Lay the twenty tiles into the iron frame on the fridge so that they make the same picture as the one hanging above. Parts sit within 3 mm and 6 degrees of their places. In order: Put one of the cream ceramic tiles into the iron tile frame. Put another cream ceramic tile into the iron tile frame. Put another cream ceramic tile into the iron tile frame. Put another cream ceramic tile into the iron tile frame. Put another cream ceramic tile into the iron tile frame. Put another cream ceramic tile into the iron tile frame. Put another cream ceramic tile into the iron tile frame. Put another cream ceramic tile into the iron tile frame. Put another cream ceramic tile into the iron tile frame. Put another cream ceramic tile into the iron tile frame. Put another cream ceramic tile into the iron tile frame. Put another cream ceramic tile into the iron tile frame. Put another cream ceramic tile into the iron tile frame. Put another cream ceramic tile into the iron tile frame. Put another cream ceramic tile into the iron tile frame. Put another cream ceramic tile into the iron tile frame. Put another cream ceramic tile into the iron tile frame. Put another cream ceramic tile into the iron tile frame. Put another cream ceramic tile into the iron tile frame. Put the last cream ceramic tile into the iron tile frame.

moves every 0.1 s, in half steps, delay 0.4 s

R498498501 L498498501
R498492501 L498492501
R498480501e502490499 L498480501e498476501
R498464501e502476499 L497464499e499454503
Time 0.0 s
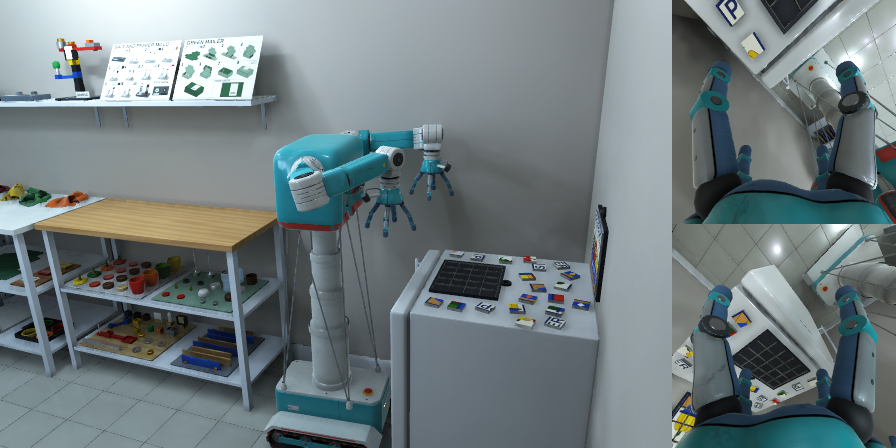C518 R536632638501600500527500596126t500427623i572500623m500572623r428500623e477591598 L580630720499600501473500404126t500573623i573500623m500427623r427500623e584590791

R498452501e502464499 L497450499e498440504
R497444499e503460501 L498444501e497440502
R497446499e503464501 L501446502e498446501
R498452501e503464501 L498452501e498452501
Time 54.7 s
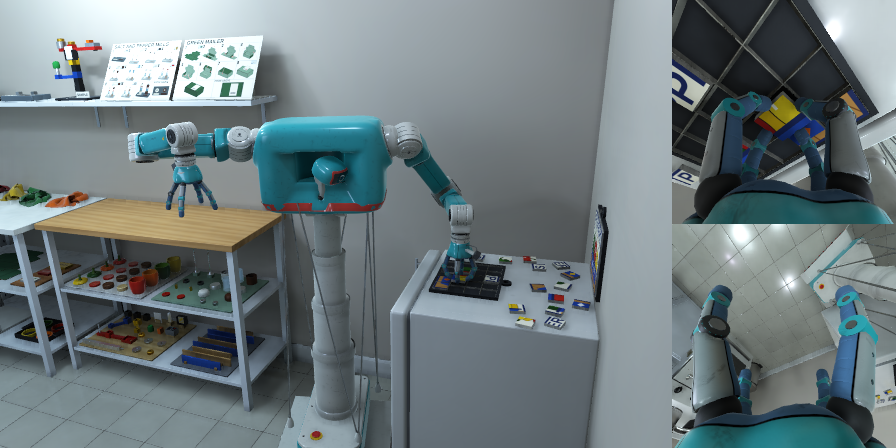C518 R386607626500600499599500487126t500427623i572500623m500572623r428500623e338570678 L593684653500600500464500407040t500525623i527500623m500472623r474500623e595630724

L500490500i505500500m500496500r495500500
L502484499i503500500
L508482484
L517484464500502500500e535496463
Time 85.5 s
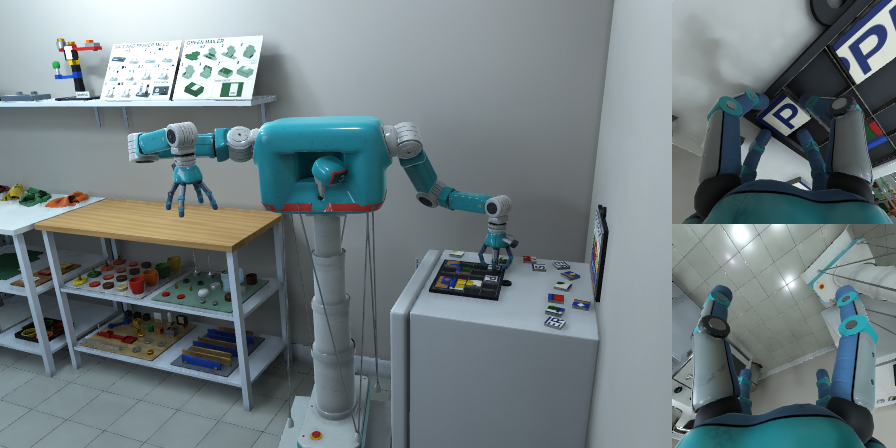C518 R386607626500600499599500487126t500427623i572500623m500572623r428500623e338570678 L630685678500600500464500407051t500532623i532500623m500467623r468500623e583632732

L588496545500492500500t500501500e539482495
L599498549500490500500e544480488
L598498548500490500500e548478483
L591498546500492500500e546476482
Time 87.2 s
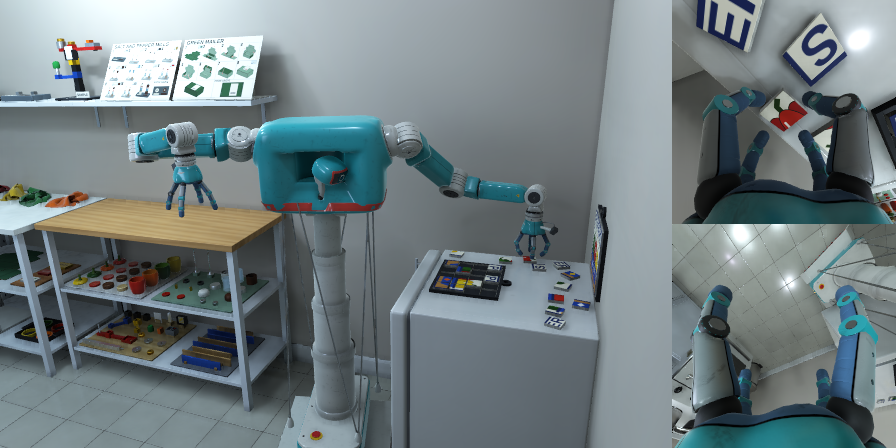C518 R386607626500600499599500487126t500427623i572500623m500572623r428500623e338570678 L667682697500600500475500403056t500535623i535500623m500465623r466500623e602622726

L500516500
L502516499
L500514500
L500508500
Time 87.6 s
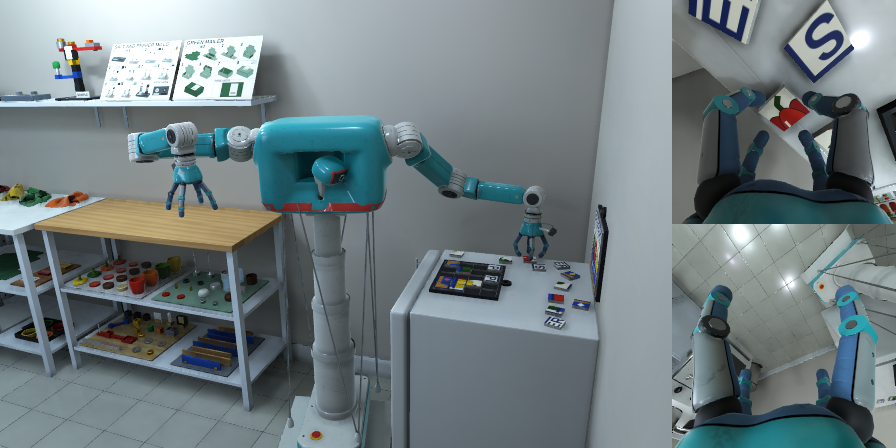C518 R386607626500600499599500487126t500427623i572500623m500572623r428500623e338570678 L666684699499600500476500403056t500535623i535500623m500465623r466500623e601622727

L500504500
hold
Lm500500501
hold
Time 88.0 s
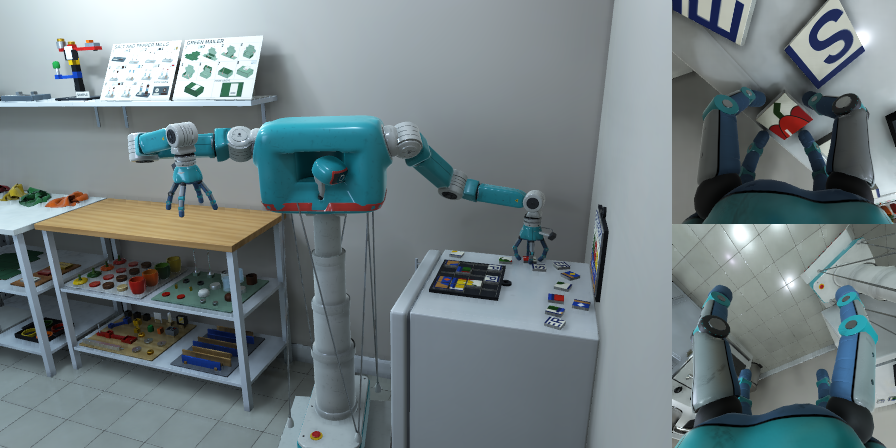C518 R386607626500600499599500487126t500427623i572500623m500572623r428500623e338570678 L667688699500600500476500403056t500535623i535500623m500465622r466500623e601623726

Lt500497500i496500500m500503501r504500500
L500500500500500500500t500496500m500504500
Li496500500m500504500r505500500
Lt500496500i496500500m500505500r504500500
L500502500t500496500i496500500r504500500
Li496500500m500504500r504500500
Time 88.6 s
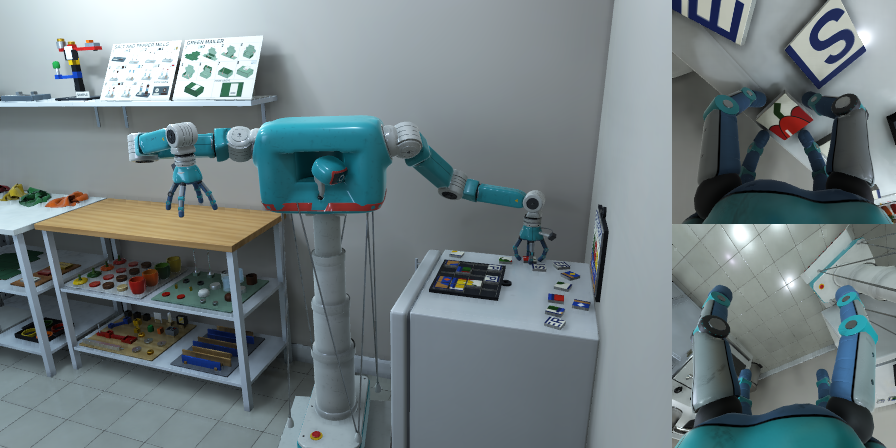C518 R386607626500600499599500487126t500427623i572500623m500572623r428500623e338570678 L667688699500600500476500403054t500533623i533500623m500466623r467500623e601623726

Lt500496500i496500500m500504500r504500500
Lt500501500i501500500m500504500r499500500
L499500498i501500500m500504500r499500500
L499488498t500497499i495500499m500504499r505500499
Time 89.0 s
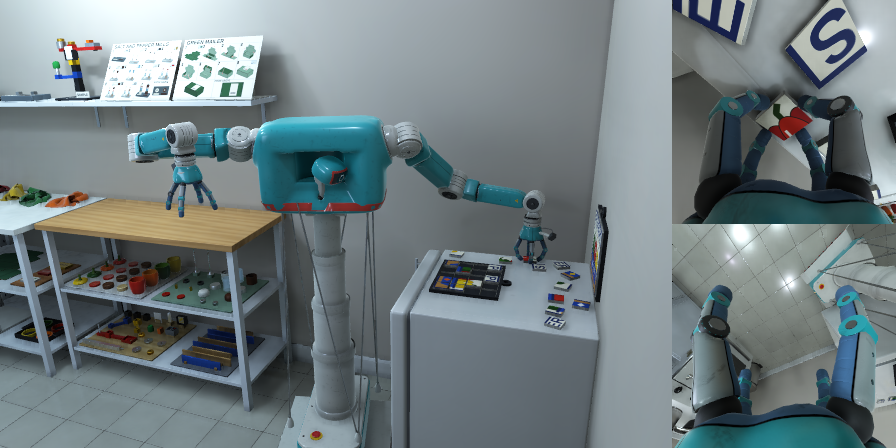C518 R386607626500600499599500487126t500427623i572500623m500572623r428500623e338570678 L667688699500600500476500403046t500529623i529500623m500469623r471500623e601623726

L497474500t500491498i488500497m500510497r512500497
L487464493t500487496i483500494m500515494r517500494e490500513
L470466481500502500500i483500494m500516494r517500494
L447478465500504500500m500515494
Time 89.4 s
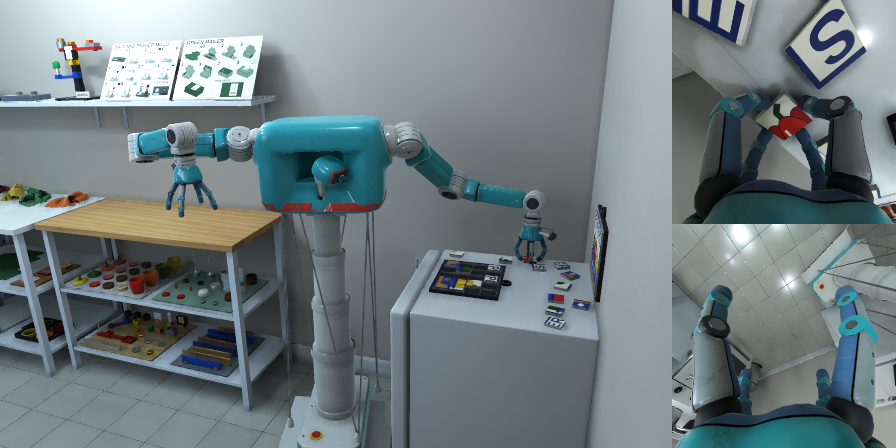C518 R386607626500600499599500487126t500427623i572500623m500572623r428500623e338570678 L667688698500600500476500403043t500529623i529500623m500472623r471500623e601623726

L428490452500504500500
L417496445500504500500e458526508
L416498444500506500500e460528501
L417498443498506501500e465526497
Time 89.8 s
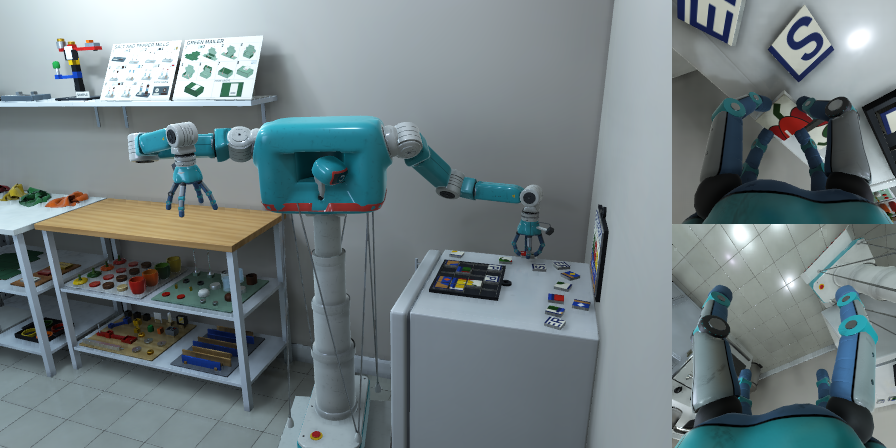C518 R386607626500600499599500487126t500427623i572500623m500572623r428500623e338570678 L662681695500600500475500403040t500527623i527500623m500474622r473500623e599623728

L419498444498506501500e469524496
L420498446500506500500e480512500
L419498444500504500500e491504502
L420498446500504500500e501498502
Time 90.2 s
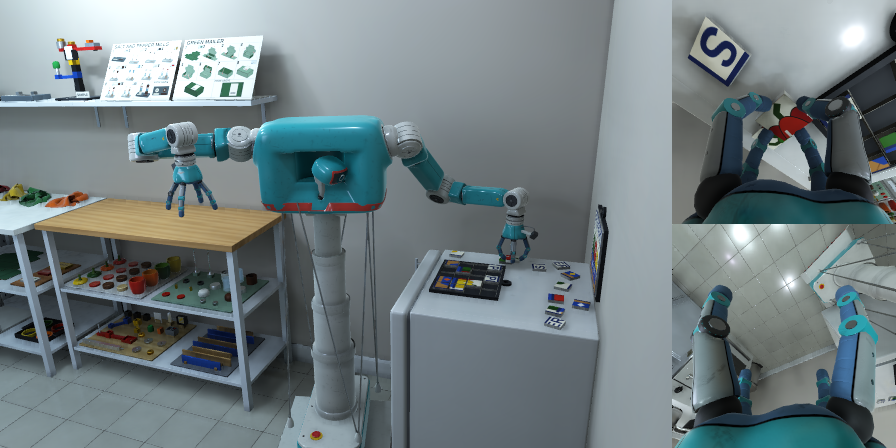C518 R386607626500600499599500487126t500427623i572500623m500572623r428500623e338570678 L645681684500600500472500404040t500527623i527500623m500474622r473500623e591628730

L420498446498506501500e507496499
L425496449e516494495
L434496455501504502500e516500488
L453498468e513500487
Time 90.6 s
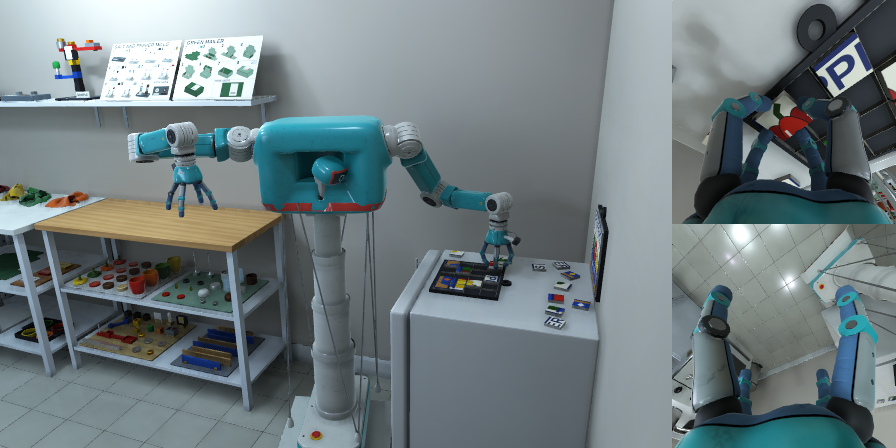C518 R386607626500600499599500487126t500427623i572500623m500572623r428500623e338570678 L627681671501600500468500405040t500527623i527500623m500474622r473500623e586631731

L472500481500502500500e511498494
L489502493e511492501
L496502498e512490503
hold
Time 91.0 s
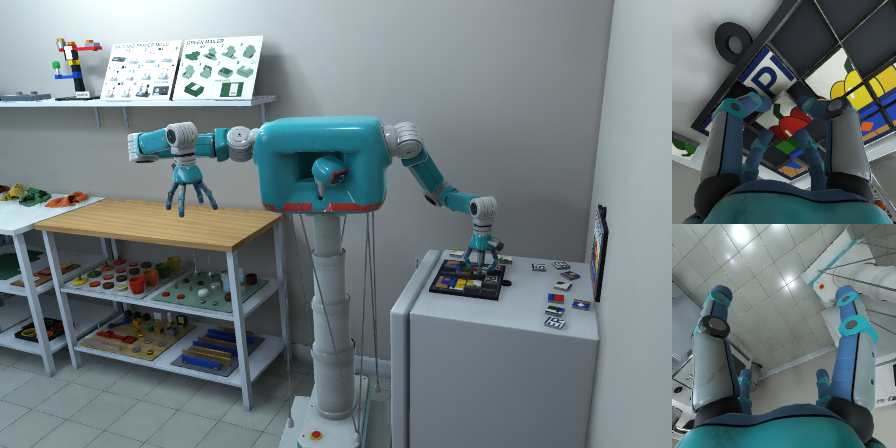C518 R386607626500600499599500487126t500427623i572500623m500572623r428500623e338570678 L612681661500600500465500406040t500527623i527500623m500474622r473500623e589630729

hold
L501498502
hold
hold
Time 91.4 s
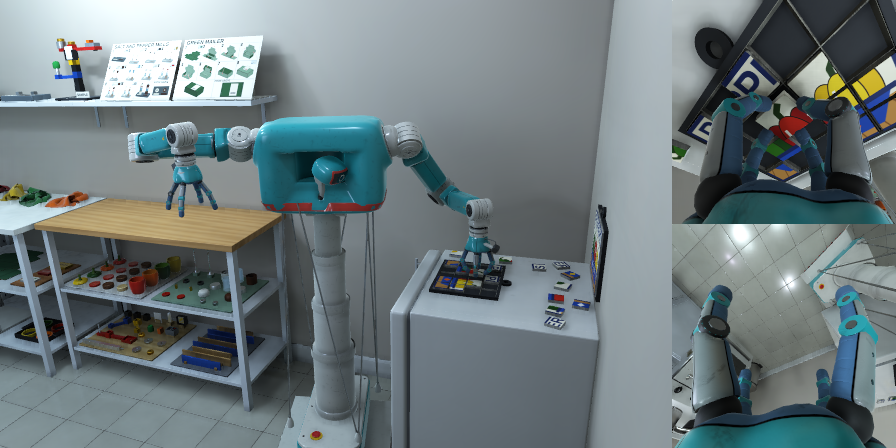C518 R386607626500600499599500487126t500427623i572500623m500572623r428500623e338570678 L609682659500600500464500407040t500527623i527500623m500474622r473500623e591629729

hold
L500502503
L499506506
L501508504
L501506502
hold
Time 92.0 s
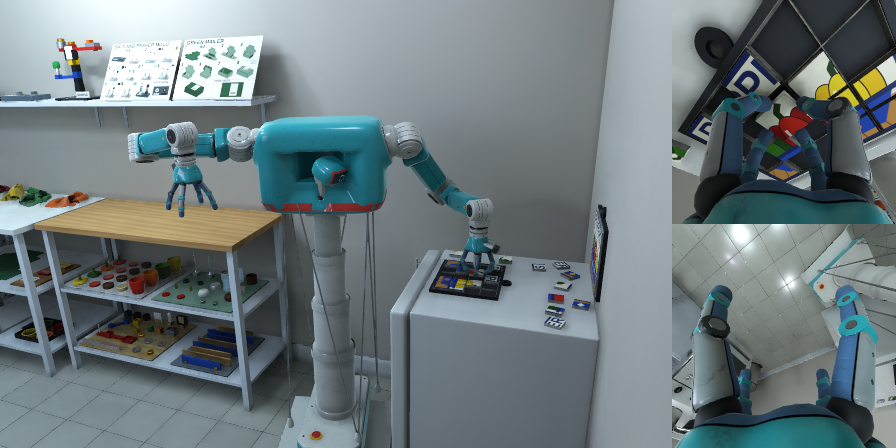C518 R386607626500600499599500487126t500427623i572500623m500572623r428500623e338570678 L609682660500600500464500407040t500527623i527500623m500474622r473500623e591629729

L500500500
hold
Li484499494m500514495r516499494
Lt500491497i488499496m500511497r512499496
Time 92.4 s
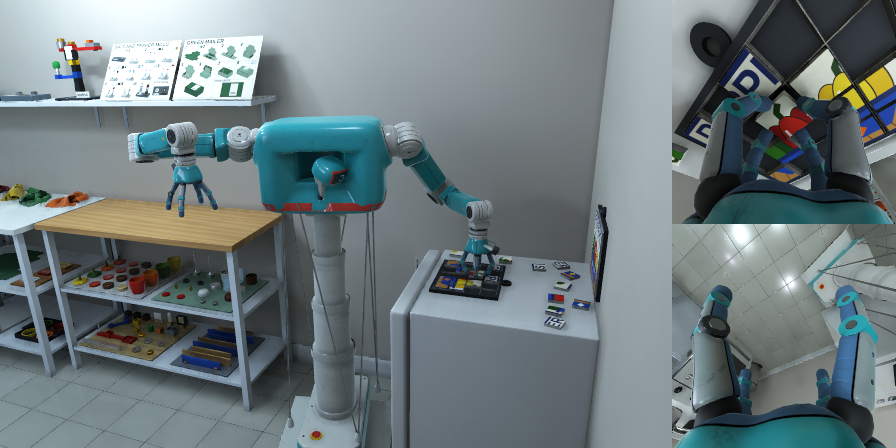C518 R386607626500600499599500487126t500427623i572500623m500572623r428500623e338570678 L609684660500600500464500407040t500527623i527500623m500474622r473500623e591629730

L498500501t500497499i496500499m500504499r504500499
Lt500501500i501500500m500499500r499500500
Lt500502500i502500500m500498500r498500500
Lt500503500i503500500m500497500r497500500
Lt500504500i504500500m500496500r496500500
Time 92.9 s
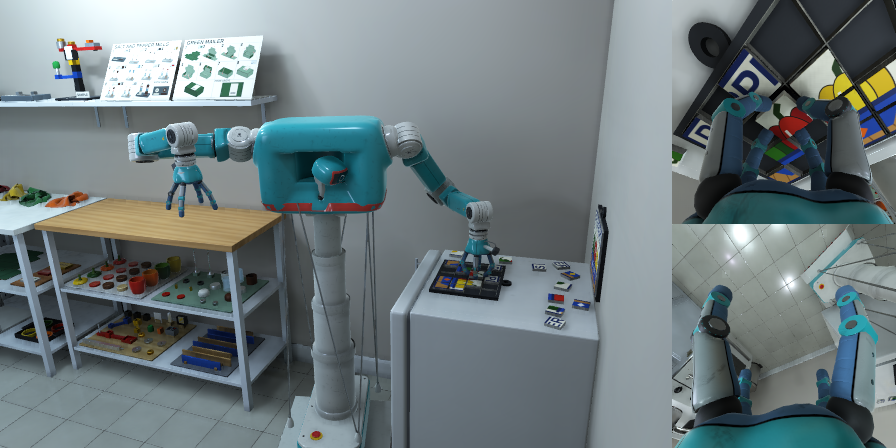C518 R386607626500600499599500487126t500427623i572500623m500572623r428500623e338570678 L609684660500600500464500407040t500527623i527500623m500474622r473500623e591629729

Lt500505500i506500500m500495500r495500500
L500492500
L503484498m500497500r497500500
L516482488i501500500
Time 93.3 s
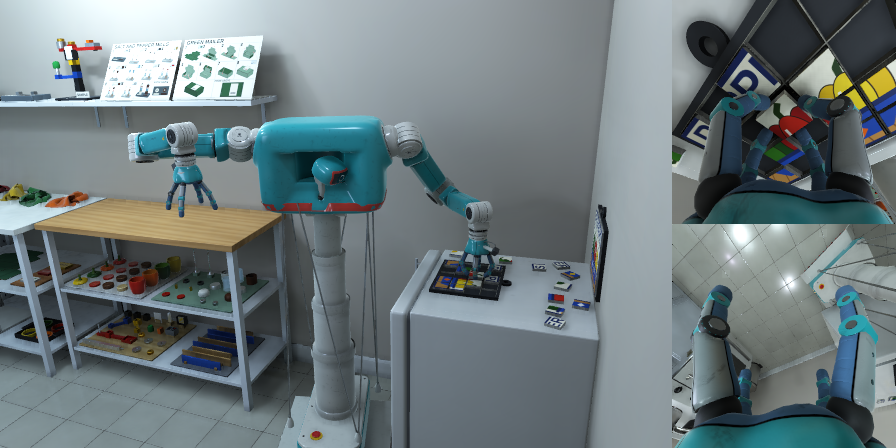C518 R386607626500600499599500487126t500427623i572500623m500572623r428500623e338570678 L609684660500600500464500407045t500530623i529500623m500471623r471500623e591629730

L533486474
L558492455
L578496437498502501500e549506429
L584496429e551504420
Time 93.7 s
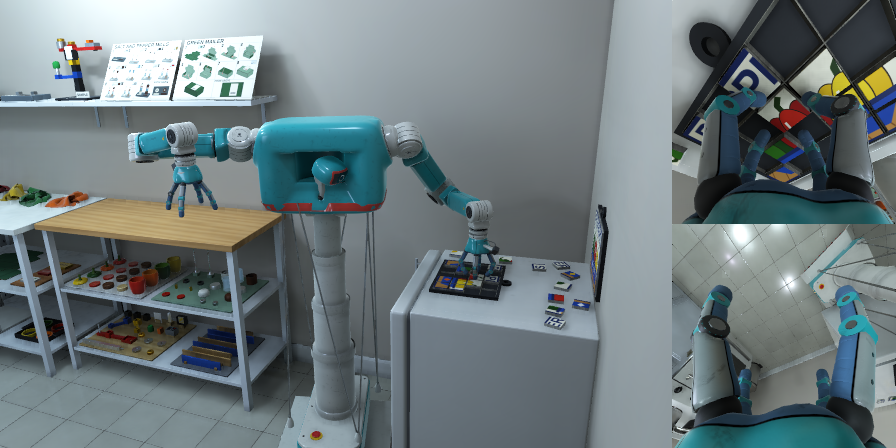C518 R386607626500600499599500487126t500427623i572500623m500572623r428500623e338570678 L609683660500600500464500407054t500534623i534500623m500467623r466500623e591629730

L586496428e549498416
L587496430e547492413
L586496431e542486411
L586498431e538482409
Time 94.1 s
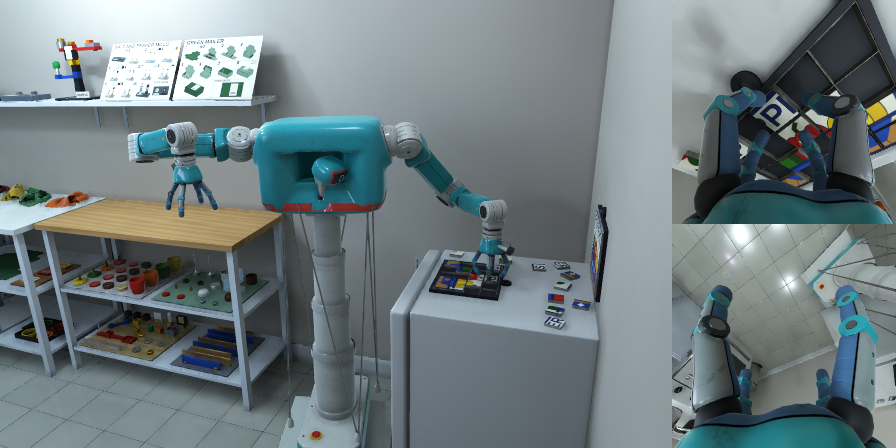C518 R386607626500600499599500487126t500427623i572500623m500572623r428500623e338570678 L621681651500600500464500407055t500535623i535500623m500466623r465500623e599629719

L586498431499502498500e535478405
L579498436e528476405
L570498443e521474410
L551500461e516478432
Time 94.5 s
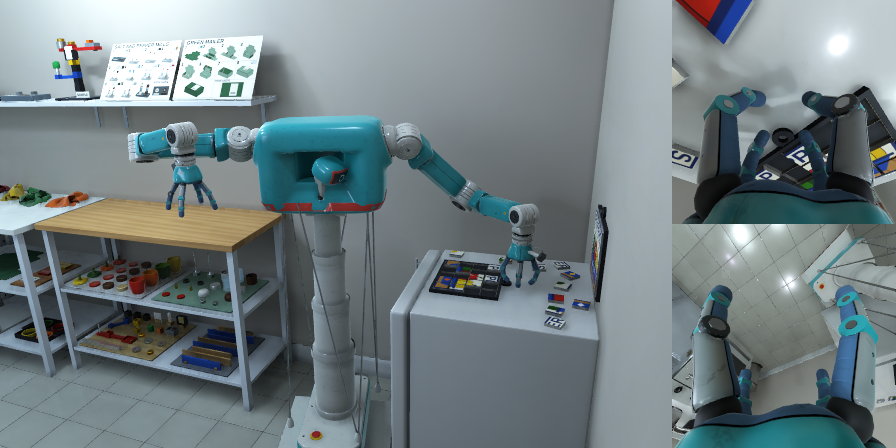C518 R386607626500600499599500487126t500427623i572500623m500572623r428500623e338570678 L640681636499600500464500407055t500535623i535500623m500466623r465500623e610628701

L530502479e505490458
L512502493e501496482
Le502498496
hold
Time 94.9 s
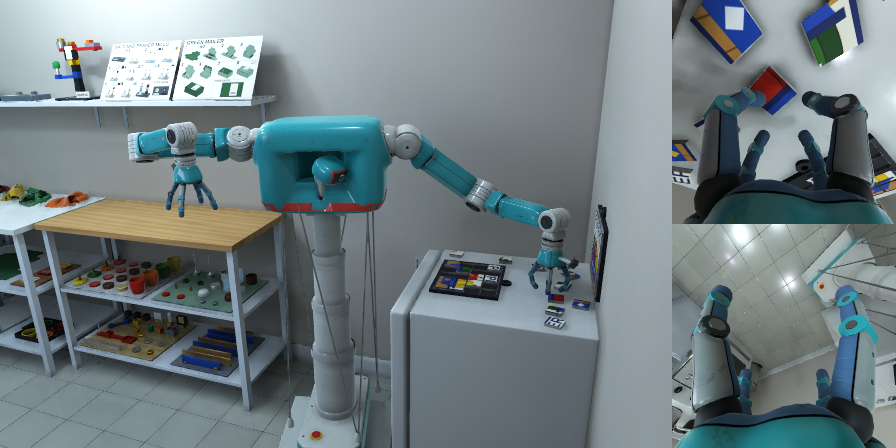C518 R386607626500600499599500487126t500427623i572500623m500572623r428500623e338570678 L657681621499600499463499407055t500535623i535500623m500466623r465500623e616622680

hold
hold
L499510506
L497522510
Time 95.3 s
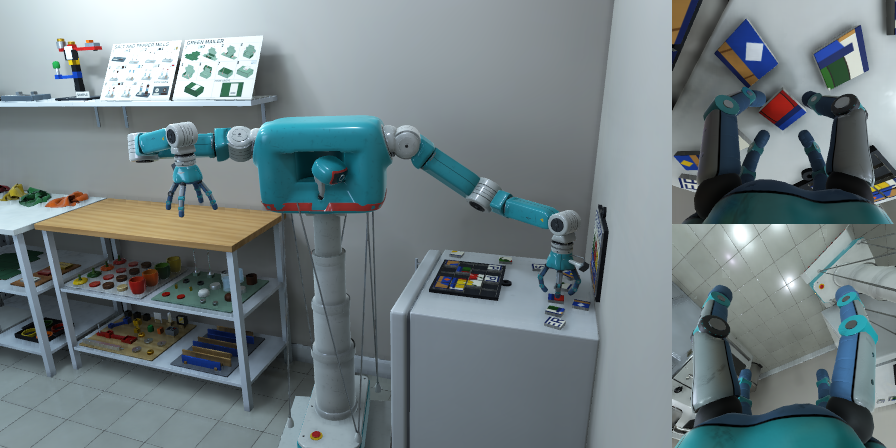C518 R386607626500600499599500487126t500427623i572500623m500572623r428500623e338570678 L661682618500600500463500407055t500535623i535500623m500466623r465500623e617620675

L499524508
L500520503
L500514500
L500510500
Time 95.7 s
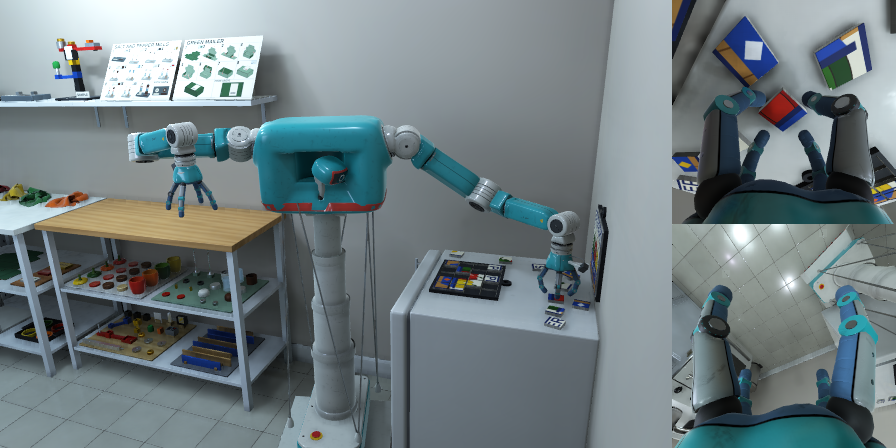C518 R386607626500600499599500487126t500427623i572500623m500572623r428500623e338570678 L661684619500600499463499407055t500535623i535500623m500466623r465500623e617621675

L500504500
hold
hold
Lt500496500i496500500m500504500r504500500
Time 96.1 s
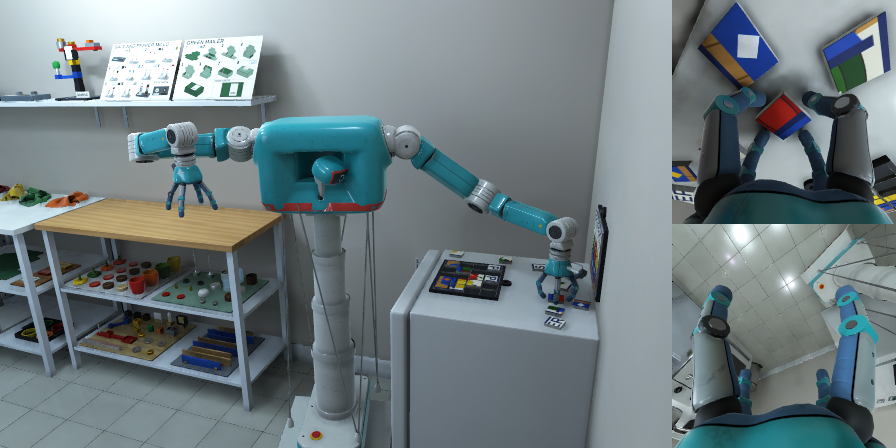C518 R386607626500600499599500487126t500427623i572500623m500572623r428500623e338570678 L660688620500600500463500407055t500535623i535500623m500466623r465500623e616622675

L500498500t500495500i495500500r505500500
L500500500500500500500t500495500i495500500m500504500r505500500
Lt500495500i495500500m500504500r505500500
Lt500495500i495500500m500504500r505500500
Lt500495500i495500500m500504500r505500500
Lt500501500i499500500m500499500r502500500
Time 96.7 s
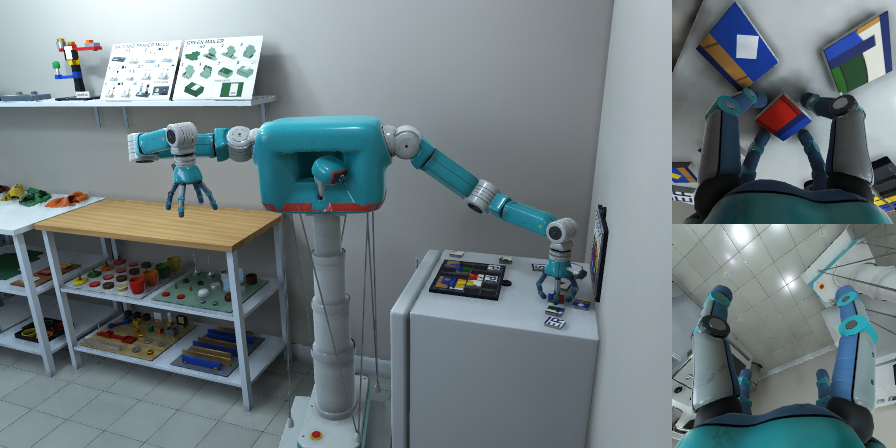C518 R386607626500600499599500487126t500427623i572500623m500572623r428500623e338570678 L660688620500600500463500407050t500531623i532500623m500468623r468500623e615622675

L501498502t500496498i493500498m500506498r506500498
L501488502t500491496i487500495m500512496r513500495
L498474504t500488495i483500493m500517494r517500493
L484464512t500489496e501506527
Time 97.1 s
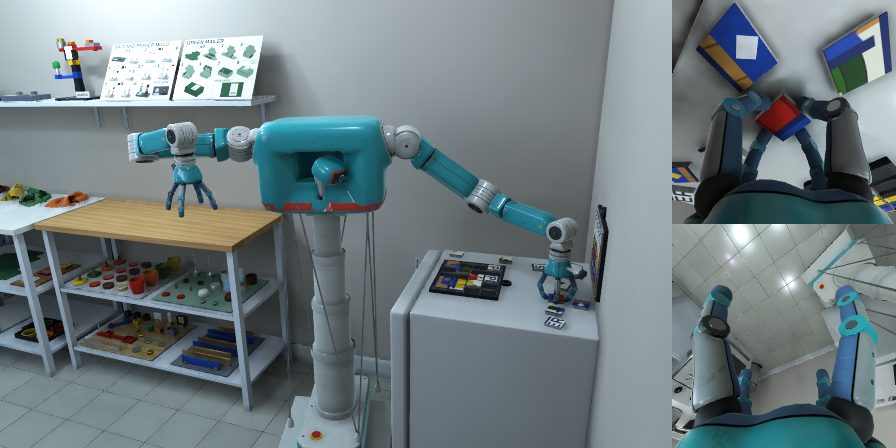C518 R386607626500600499599500487126t500427623i572500623m500572623r428500623e338570678 L660688620500600500463500407042t500526623i528500624m500470623r472500623e615622674

L467464526
L442478543
L421492559
L412498566e468526593
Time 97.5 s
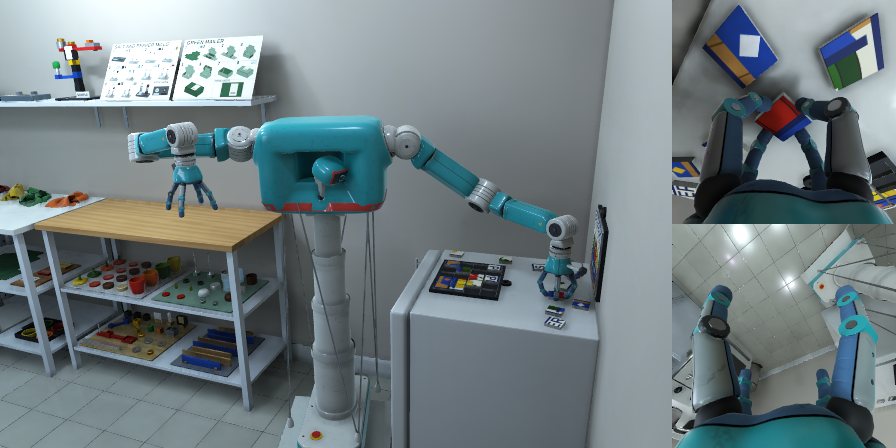C518 R386607626500600499599500487126t500427623i572500623m500572623r428500623e338570678 L660685620500600500463500407040t500525622i526500623m500472622r473500622e616621676

L411498564501498502500e463524587
L409498563e460518582
L409498566e457514582
L411498564e455510578
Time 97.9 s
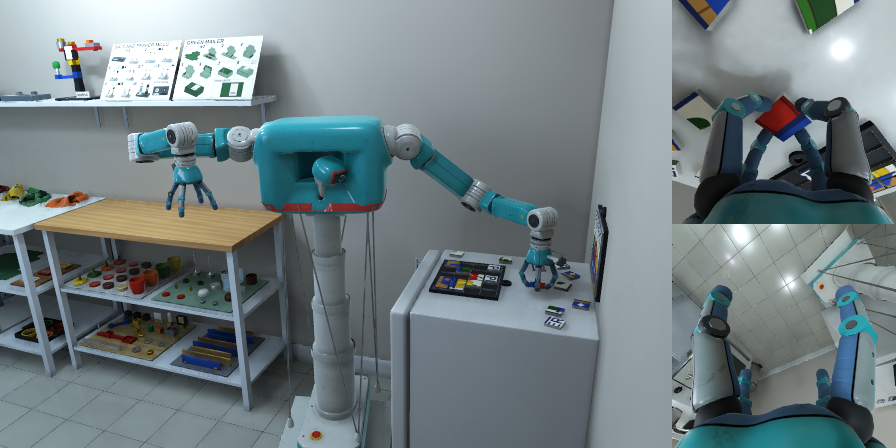C518 R386607626500600500599500487126t500427623i572500623m500572623r428500623e338570678 L646682630500600500463500407040t500525622i526500623m500472622r473500622e614625691

L411498564e452506575
L412498563e450500572
L412500563e446498570
L417500559e446494565
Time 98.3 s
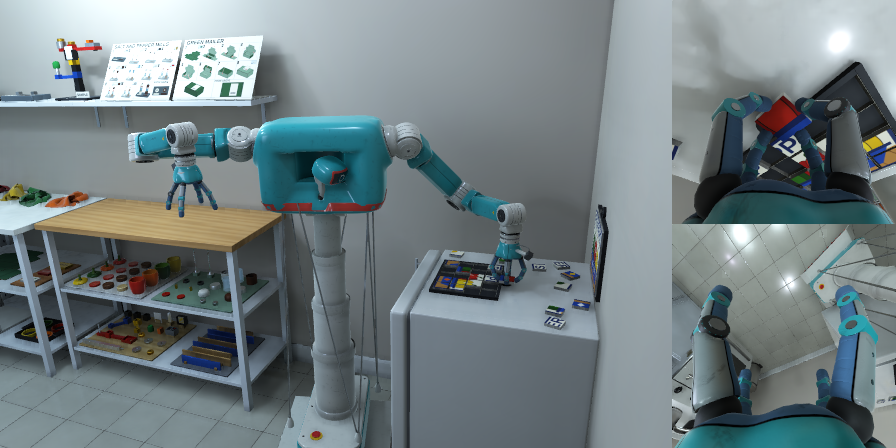C518 R386607626500600499599500487126t500427623i572500623m500572623r428500623e338570678 L627681644500600500464500407040t500525622i526500623m500472622r473500622e605629709

L426498552500498500500e450492556
L450498536e464492538
L470500521
L486502508
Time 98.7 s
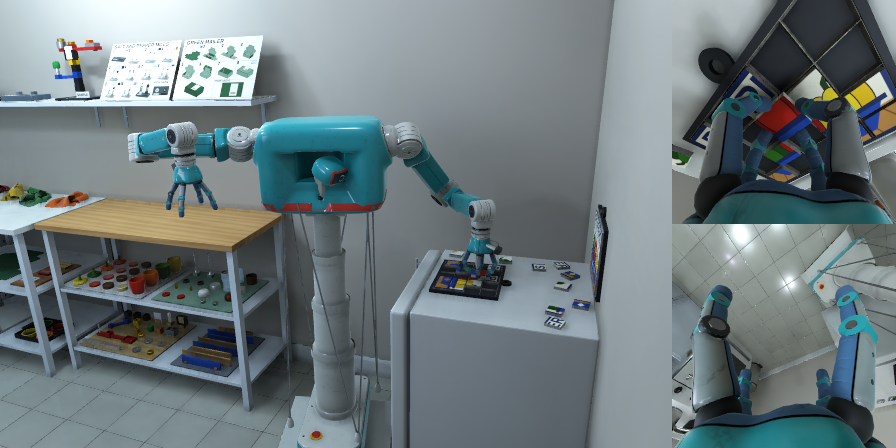C518 R386607626500600499599500487126t500427623i572500623m500572623r428500623e338570678 L608681657500600500464500407040t500525622i526500623m500472622r473500622e594630726

L495502504
hold
hold
L502500499
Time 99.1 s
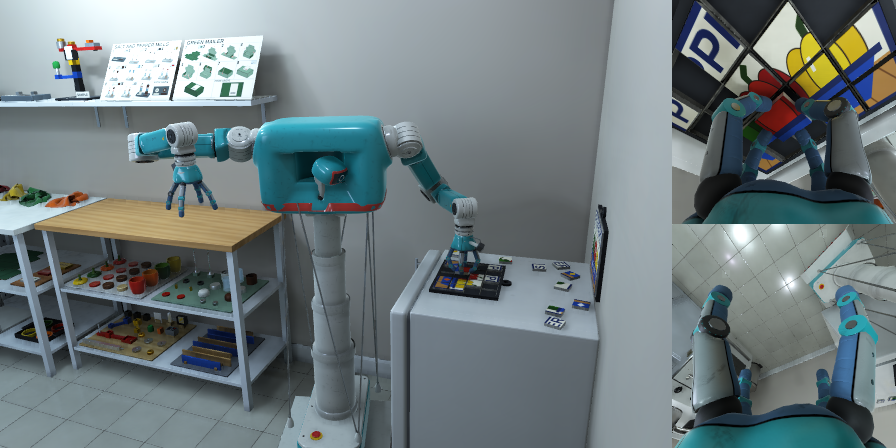C518 R386607626500600499599500487126t500427623i572500623m500572623r428500623e338570678 L598682664500600500464500407040t500525622i526500623m500472622r473500622e586628735

hold
hold
hold
L500500500
L499504498
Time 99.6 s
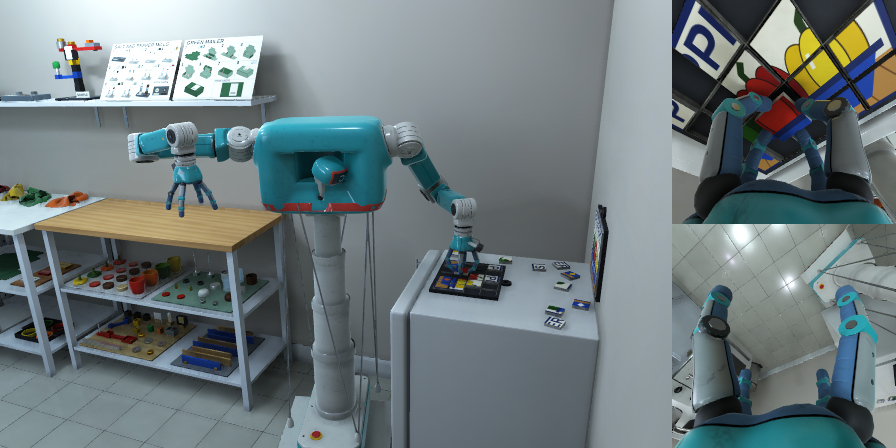C518 R386607626500600499599500487126t500427623i572500623m500572623r428500623e338570678 L598682664500600500464500407040t500525622i526500623m500472622r473500622e585628735

L499506498
L500506500
hold
hold
hold
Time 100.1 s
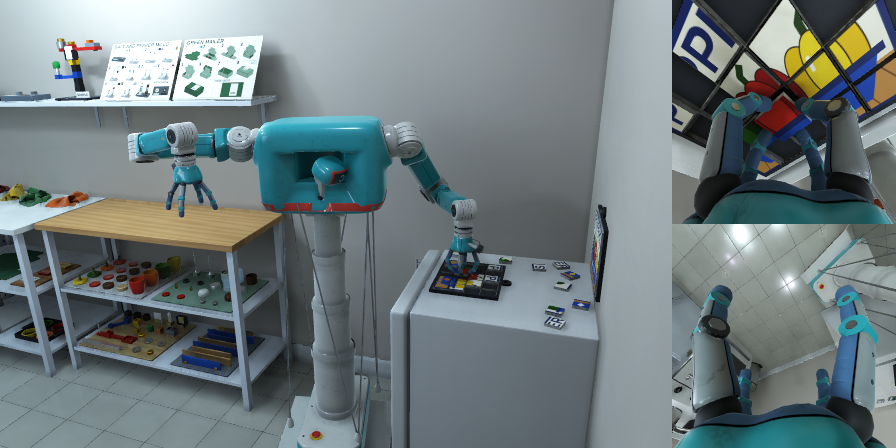C518 R386607626500600499599500487126t500427623i572500623m500572623r428500623e338570678 L598683664500600500464500407040t500525622i526500623m500472622r473500622e585628735

L500500500t500495498i492500497m500508497r508500497
L500502500t500501500i499500500m500501500r501500500
Lt500502500i501500500m500499500r499500500
Lt500502500i503500500m500497500r498500500
Lt500503500i504500500m500496500r497500500
L500498500t500505500i507500500m500494500r495500500
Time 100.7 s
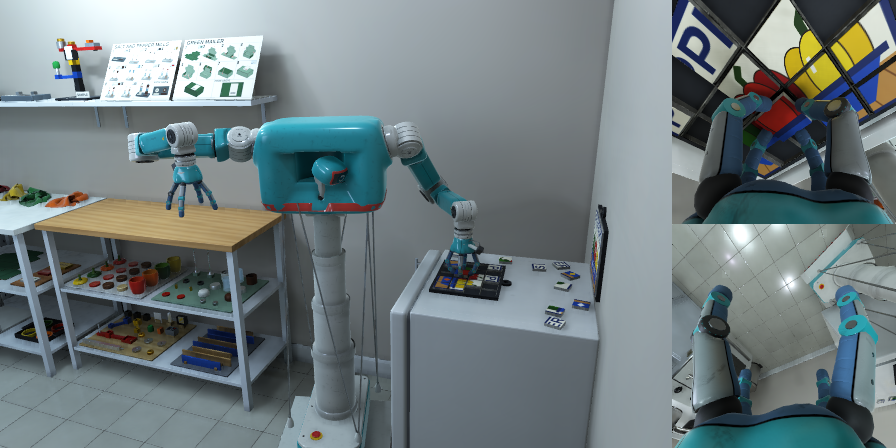C518 R386607626500600499599500487126t500427623i572500623m500572623r428500623e338570678 L598684664500600500464500407040t500525622i527500623m500472622r473500622e585629735

L501492502t500505500i508500501m500493501
L502484503t500504500m500492501
L514482512i502500500m500498500
L529486521500498500500m500501500r499500500
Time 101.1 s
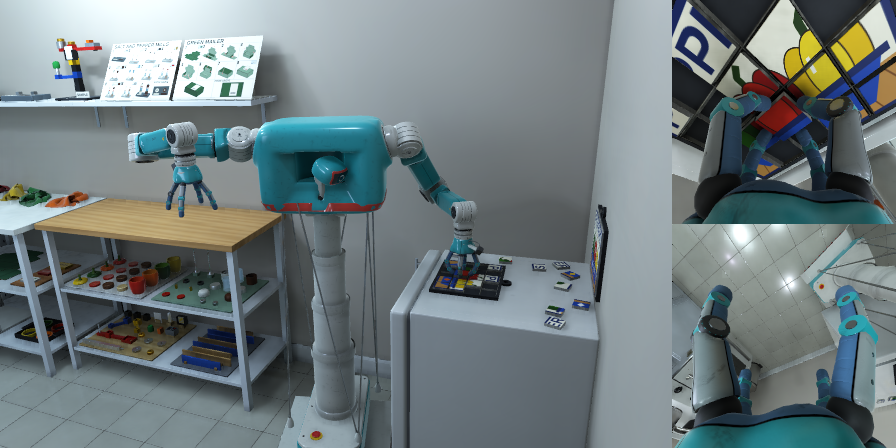C518 R386607626500600499599500487126t500427623i572500623m500572623r428500623e338570678 L598684664500600500464500407045t500529623i528500622m500470622r470500623e585629735

L552492538500496500500
L571496552500494500500e502468529
L580498557500494500500e502466529
L580498557500496500500e506468524
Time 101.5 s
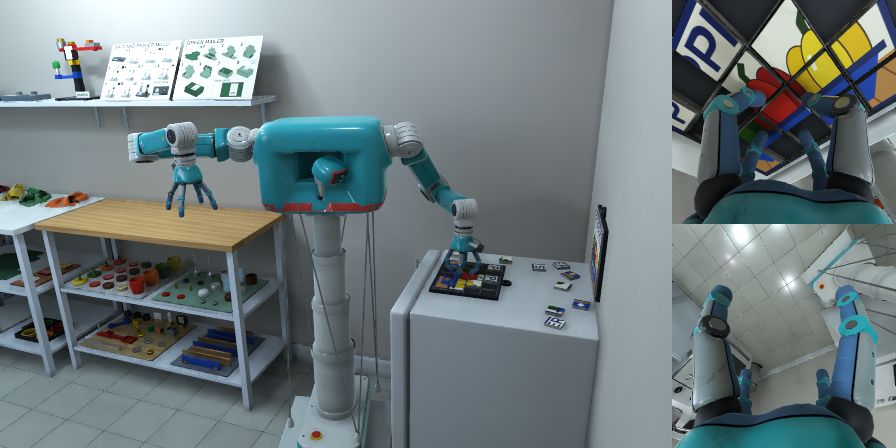C518 R386607626500600499599500487126t500427623i572500623m500572623r428500623e338570678 L599682665500600500464500407057t500534623i535500623m500463623r466500623e586627735

L580498557500496500500
L581498559500494500500
L580498557500494500500
L579498555500494500500
